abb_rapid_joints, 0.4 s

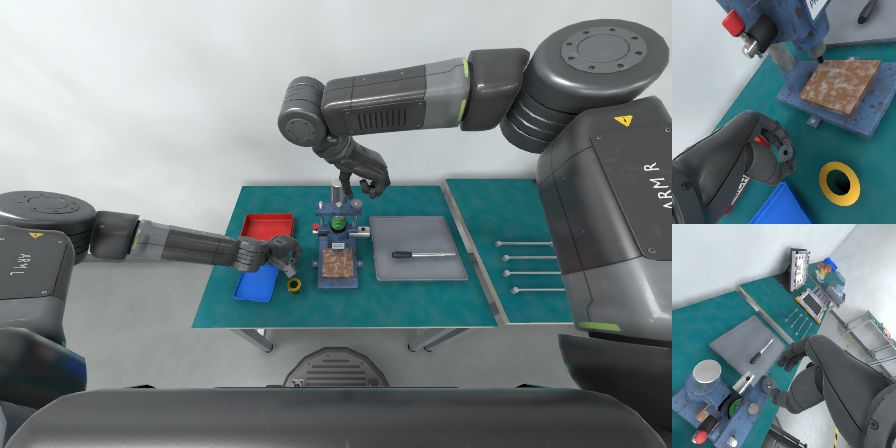R joints 109 7 -104 92 94 -113 157, 431 -55 1089, 0 -1 -100, 21 -98 1, 34, tips 15 22 124, 23 71 126, 6 71 125, -10 40 66, -22 39 60. L joints 79 41 -126 106 16 -37 86, 420 146 788, 0 0 -100, -89 46 1, 19, tips 15 -30 124, 24 -63 125, 6 -64 125, -10 -43 56, -22 -42 51. Torso joints 359. Base. Head 0 52. Camera 70 2 1443, 61 0 -79, 0 -100 0
T_ROB_R: MoveAbsJ [108.8,7.5,-104.0,91.8,94.3,-113.3,156.8], vmax, fine, tool0;
T_ROB_R: g_MoveTo 34.2;
T_ROB_R: Set_thumb [14.8,22.1,124.2];
T_ROB_R: Set_index [23.5,71.5,125.7];
T_ROB_R: Set_middle [6.4,71.1,125.3];
T_ROB_R: Set_ring [-9.8,40.2,66.4];
T_ROB_R: Set_little [-21.6,39.4,59.9];
T_ROB_L: MoveAbsJ [78.9,41.3,-126.1,106.2,15.8,-37.0,85.6], vmax, fine, tool0;
T_ROB_L: g_MoveTo 18.7;
T_ROB_L: Set_thumb [15.1,-30.1,124.1];
T_ROB_L: Set_index [23.9,-63.4,125.3];
T_ROB_L: Set_middle [6.1,-64.3,124.9];
T_ROB_L: Set_ring [-9.8,-43.0,56.0];
T_ROB_L: Set_little [-22.2,-41.9,51.3];
Set_torso [358.6];
Set_base [0.0,0.0,0.0];
Set_head [-0.1,52.1];

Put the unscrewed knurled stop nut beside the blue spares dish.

T_ROB_R: MoveAbsJ [110.6,3.9,-107.4,86.5,100.8,-111.7,161.9], vmax, fine, tool0;
T_ROB_R: g_MoveTo 34.3;
T_ROB_R: Set_thumb [14.5,22.1,124.4];
T_ROB_R: Set_index [23.5,71.6,125.8];
T_ROB_R: Set_middle [6.3,71.3,125.3];
T_ROB_R: Set_ring [-9.8,40.2,66.5];
T_ROB_R: Set_little [-21.4,39.4,60.0];
T_ROB_L: MoveAbsJ [74.5,40.1,-125.8,100.9,11.3,-32.4,86.1], vmax, fine, tool0;
T_ROB_L: g_MoveTo 4.1;
T_ROB_L: Set_thumb [17.4,-51.1,117.0];
T_ROB_L: Set_index [22.0,-53.0,122.1];
T_ROB_L: Set_middle [5.9,-54.8,120.9];
T_ROB_L: Set_ring [-10.0,-42.4,55.5];
T_ROB_L: Set_little [-21.7,-41.5,51.6];
Set_base [0.0,0.1,0.0];
